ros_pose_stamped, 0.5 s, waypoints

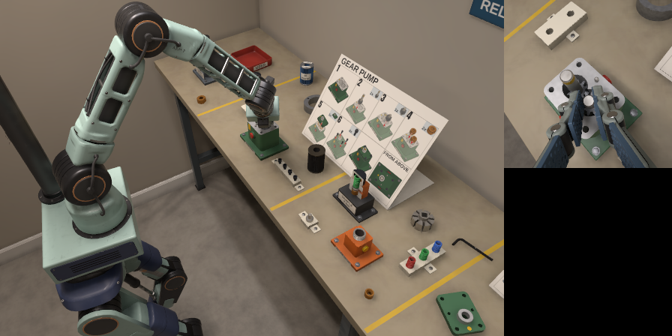R 570 217 970, 24 56 -79, 92 -39 1, 15. Base. Camera 200 -762 1805, 21 67 -71, 93 -36 -6
pose: {position: {x: 0.5699, y: 0.2170, z: 0.9699}, orientation: {x: -0.787, y: -0.525, z: -0.271, w: 0.177}}
gripper: {position: 0.0147}
base: {forward: 0.0000, left: 0.0000, turn_left: 0.000}

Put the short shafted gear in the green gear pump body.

pose: {position: {x: 0.5699, y: 0.2172, z: 0.9704}, orientation: {x: -0.794, y: -0.515, z: -0.272, w: 0.173}}
gripper: {position: 0.0301}
